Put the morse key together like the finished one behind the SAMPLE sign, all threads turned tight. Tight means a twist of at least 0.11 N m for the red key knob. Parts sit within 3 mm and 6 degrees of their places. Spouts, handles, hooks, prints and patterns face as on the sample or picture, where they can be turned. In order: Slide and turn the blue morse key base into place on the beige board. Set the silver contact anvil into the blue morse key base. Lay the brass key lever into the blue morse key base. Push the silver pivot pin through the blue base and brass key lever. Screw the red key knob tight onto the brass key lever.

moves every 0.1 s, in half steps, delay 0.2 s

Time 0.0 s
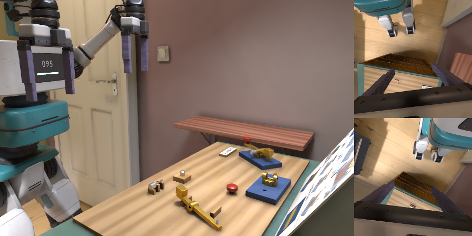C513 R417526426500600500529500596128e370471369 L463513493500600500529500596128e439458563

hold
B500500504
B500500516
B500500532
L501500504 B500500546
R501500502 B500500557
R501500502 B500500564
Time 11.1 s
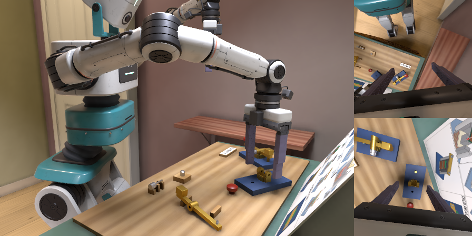C513 R555574424500600500542500409096e489488395 L530513511500600500514500599128e495458576

R391494514501500502460e446466450
R388500517501500502469e447478452
R388502517e448500449
R388502517
R390502516
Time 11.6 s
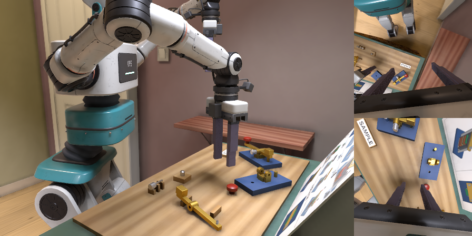C513 R526572428501600499542499409040e473481380 L530513511500600500514500599128e495458576

R404510514
R421518510
R456524506
R486526502
R498518501
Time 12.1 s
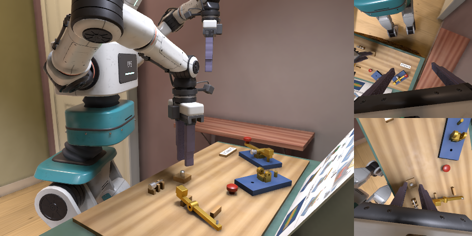C513 R503575432501600500542499409040e465482373 L530513511500600500514500599128e495459576

hold
hold
R500512500
R501524502
R501528502e509520495
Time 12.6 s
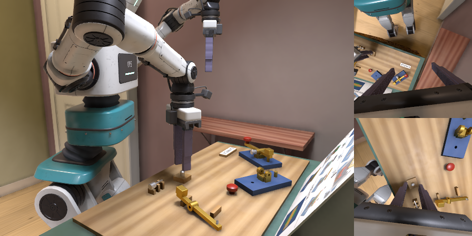C513 R503579432500600500542500409040e466483373 L530513511500600500514500599128e495458576

R501526502e508528493
R500516500e503516495
hold
hold
hold
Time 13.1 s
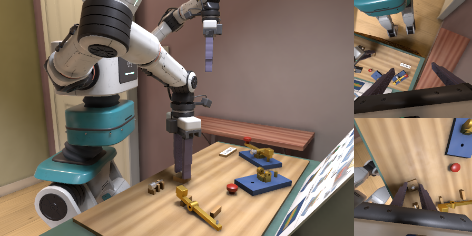C513 R503584432500600500542500409040e468488372 L530513511500600500514500599128e495459576

R500500500502498499460
hold
R500500500501500502500
hold
hold
hold
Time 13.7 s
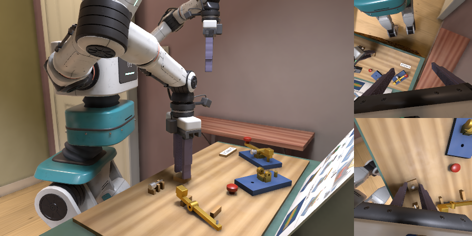C513 R503584432499600501543501410031e468488372 L530513511500600500514500599128e495458576

hold
hold
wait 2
R500488500
R502474499
R511458496
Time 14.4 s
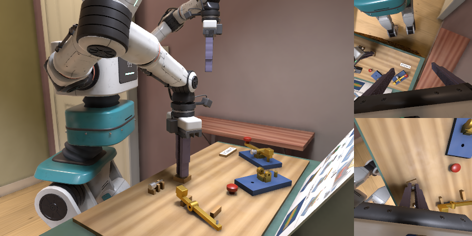C513 R503583432499600501543501410012e467488372 L530513511500600500514500599128e495458576

R527450492
R556462484
R585484477e528494521
R601496474
R605500473
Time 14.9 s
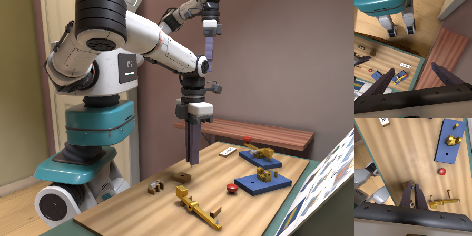C513 R515573429499600501543501410012e468485374 L530512511500600500514500599128e495458576

R604500471
R605500473499500496500
R595502474
R579504479
R552508486
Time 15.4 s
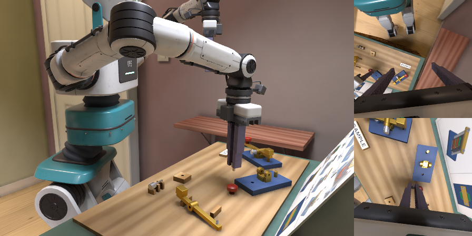C513 R543573421499600501543501410012e481489383 L530513511500600500514500599128e495458576

R527512492
R510510497
hold
hold
hold
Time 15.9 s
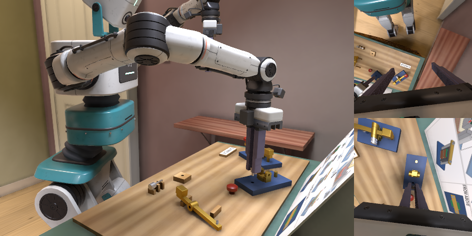C513 R551575419500600500543500410012e485492387 L530513511500600500514500599128e495458576

R500510500
R503520501e504502505
R503524501
R500518500
R499516498
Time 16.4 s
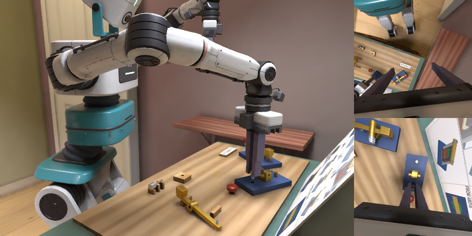C513 R551578419500600500543500410012e485492387 L530513511500600500514500599128e495458576

R499512498
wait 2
R500500500
hold
R500502500
R500506500
R500512500
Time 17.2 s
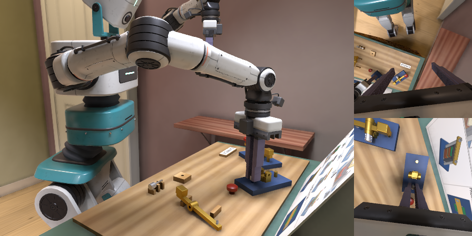C513 R551581419500600500543500410012e486494388 L530513511500600500514500599128e495458576

R500518500
R500520500
R500520500
R500524500
hold
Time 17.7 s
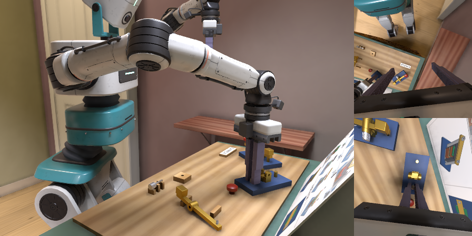C513 R551583419500600500543500410012e486495388 L529512511500600500514500599128e495458576

hold
R499514498
R499504498
R500500500
R500498500
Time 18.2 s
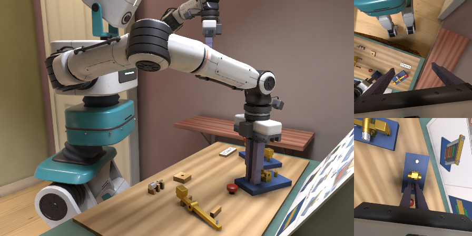C513 R551583419500600500543500410012e486495388 L530513511500600500514500599128e495458576

hold
hold
R502498499500500500512
hold
hold
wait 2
